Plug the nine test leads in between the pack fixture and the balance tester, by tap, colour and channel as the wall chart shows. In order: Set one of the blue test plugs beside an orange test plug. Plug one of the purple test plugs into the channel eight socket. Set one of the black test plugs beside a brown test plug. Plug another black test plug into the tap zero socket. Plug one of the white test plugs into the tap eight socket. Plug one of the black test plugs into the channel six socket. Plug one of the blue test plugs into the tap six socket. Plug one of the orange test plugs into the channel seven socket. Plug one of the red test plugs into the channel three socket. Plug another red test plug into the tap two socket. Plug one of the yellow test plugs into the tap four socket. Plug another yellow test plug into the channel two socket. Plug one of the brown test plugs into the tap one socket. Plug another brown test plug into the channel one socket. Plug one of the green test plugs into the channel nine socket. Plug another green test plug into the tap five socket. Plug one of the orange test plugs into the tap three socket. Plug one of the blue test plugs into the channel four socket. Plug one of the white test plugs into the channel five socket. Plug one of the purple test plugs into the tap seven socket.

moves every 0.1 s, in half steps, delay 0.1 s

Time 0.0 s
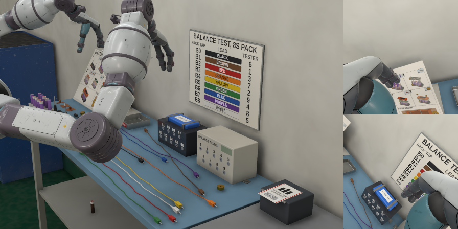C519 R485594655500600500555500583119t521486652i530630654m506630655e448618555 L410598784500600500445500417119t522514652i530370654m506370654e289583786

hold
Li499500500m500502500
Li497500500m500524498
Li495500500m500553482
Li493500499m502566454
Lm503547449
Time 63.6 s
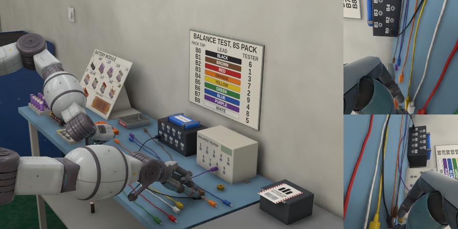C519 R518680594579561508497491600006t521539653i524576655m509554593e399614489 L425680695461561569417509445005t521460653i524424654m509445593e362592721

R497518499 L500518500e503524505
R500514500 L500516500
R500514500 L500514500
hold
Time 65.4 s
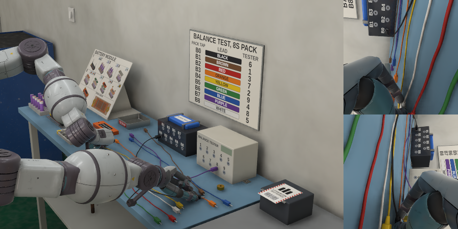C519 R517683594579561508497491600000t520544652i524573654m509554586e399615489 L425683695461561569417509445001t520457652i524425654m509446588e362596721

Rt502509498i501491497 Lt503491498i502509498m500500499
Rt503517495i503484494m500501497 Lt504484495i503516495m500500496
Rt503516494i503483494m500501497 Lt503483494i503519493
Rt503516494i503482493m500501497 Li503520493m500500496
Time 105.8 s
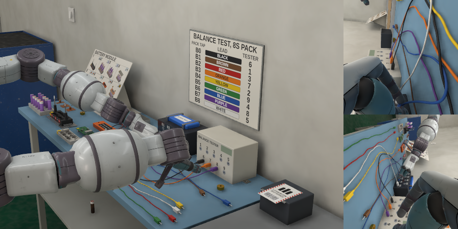C519 R516649577562562548445491583005t521540653i524577655m509554593e397615488 L496678683569561539445509583000t521455653i524427655m509445579e353609739

L486474489500498500500
L476460487500488500500e491478509
L468456489500476500500e496480504
L469460491500466500500t502489497i502511497
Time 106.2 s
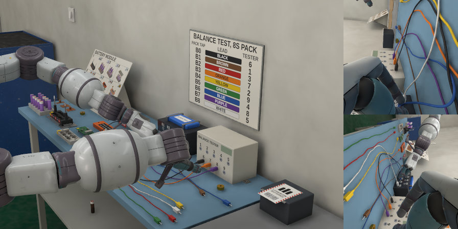C519 R516649577562562548445491583005t521540653i524577655m509554593e397616488 L492672681566561543440509580000t521455653i524427655m509445579e351605741

L473466496500462500500t501487496i502513496
L475480499501462502500t502485495i503515495
L477484503501460502500t502483494i503517494
L479486506503460501500t502481493i503519493e522490469
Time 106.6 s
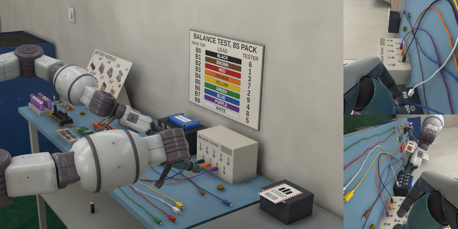C519 R516649577563562548445491583005t521540653i524577655m509554593e397616488 L486666681553562558422509561000t521455653i525428655m509445579e353604738

L479488506503460501500t503479493i503520492e521484467
L479492506501460502500e524488463
L480494510500460500500e526498462
L483494511502460499500e525496461
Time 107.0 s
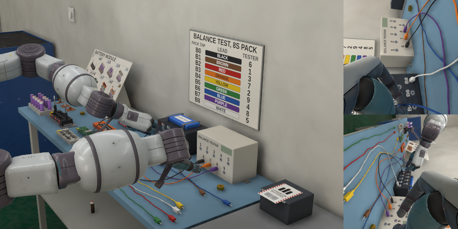C519 R516649577563562548445491583005t521540653i524577655m509554593e397616488 L480663684532562572406509534000t520454653i525428655m509445579e357602732

L482498513503460501500
L482500513501460502500
L482500513501460502500
L483502515503460501500
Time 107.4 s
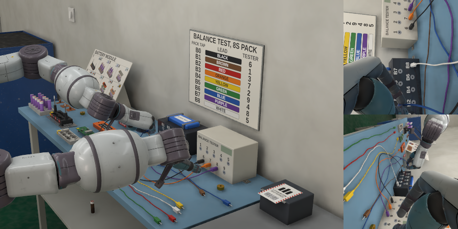C519 R516649577563562548445491583005t521540653i524577655m509554593e397616488 L476663687513562577401509509000t520454653i525428655m509445579e362603724

L485504514503462501500e523542466
L486506516501462502500e521572471
L485510519501460502500e517578471
L486510521503460501500e518564464
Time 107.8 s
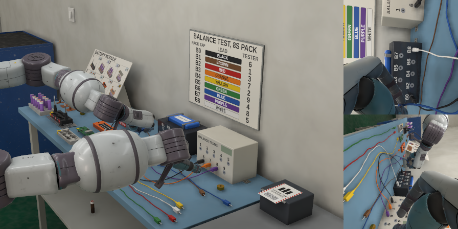C519 R516649577563562548445491583005t521540653i524577655m509554593e397616488 L471663690491562578402509482000t520454653i525428655m509445579e366615719

L486512521503460501500e518542460
L485514519503462501500
L486512521503462501500
L486518521503460501500
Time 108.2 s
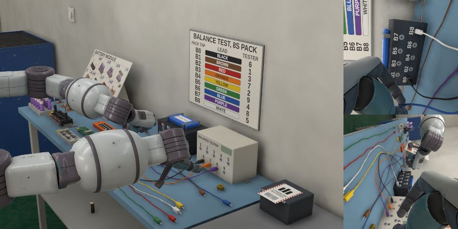C519 R516649577563562548445491583005t521540653i524577655m509554593e397616488 L467665695469562572411509455000t520454653i525428655m509445579e369622711

L487520522503460501500e516512456
L486524521501462502500e516482456
L486526521501464502500e519462453
L488526521501462502500e518460442
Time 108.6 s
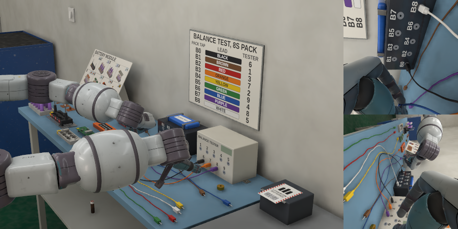C519 R516649577563562548445491583005t521540653i524577655m509554593e397616488 L463670699450561561428508432000t520454653i525428655m509445579e373620702

L488534521500464500500e515480445
L489540519499472498500e512502461
L489548514499480498500e507520474
L493542508t503482494i502518494e504526489
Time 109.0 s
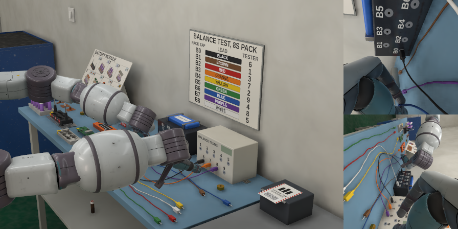C519 R516649577563562548445491583005t521540653i524577655m509554593e397616488 L460678703437561547446508416000t520454653i525428655m509445579e375619693

L497530504500498500500t503480493i502519493e501526497
L498516501t502486495i501514495
L500506500t502491497i502509497
Lt502490497i502510497
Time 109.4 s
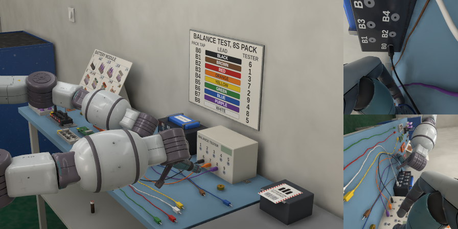C519 R516649577563562548445491583005t521540653i524577655m509554593e397616488 L459683703435561546448509415000t520455653i524428655m509445579e375623692

Lt502487496i502513496
L500502500t502484495i502515495
hold
hold
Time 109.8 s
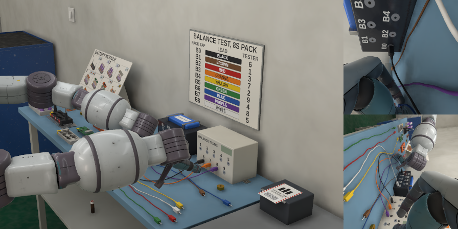C519 R516649577563562548445491583005t521540653i524577655m509554593e397616488 L459683703436561546448509415000t520455653i524428655m509445579e375622692

hold
L500500500
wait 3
Lt502486495i502514495
Lt501493498i501507498
Lt500501500i500499500
hold
hold
Lt500501500i500499500
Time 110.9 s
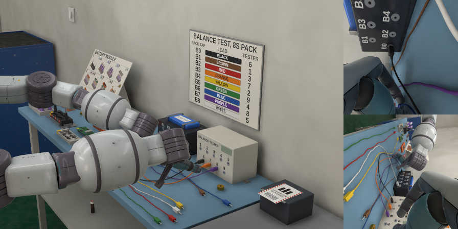C519 R516649577563562548445491583005t521540653i524577655m509554593e397616488 L459683703436561546448508415001t520456653i524426655m509445579e375622692

hold
Lt500503500i499497500
Li499496500
Li500498500
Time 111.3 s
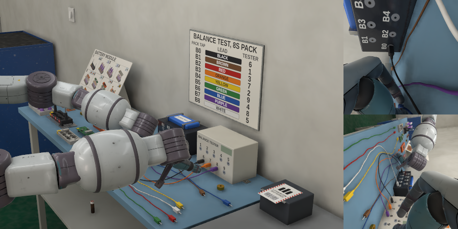C519 R516649577563562548445491583005t521540653i524577655m509554593e397616488 L459683703436561546448508415005t520459653i523423655m509445579e375622692

Lt501501500m500501503
Li500501500m500500505
Lm500501505
L500494500t501501500
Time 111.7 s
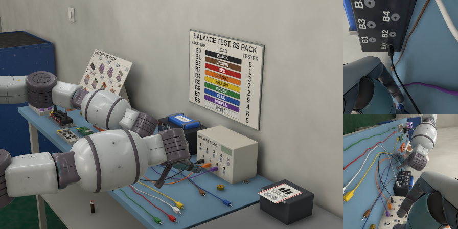C519 R516649577563562548445491583005t521540653i524577655m509554593e397616488 L459683703436561546448508415005t520460653i524423655m509445582e375622692

L501484502m500500503e500482500
L500468500500506500500m500500503e498466514
L499456498500514500500m500499504e489464537
L496460497500522500500m500499504e486472552
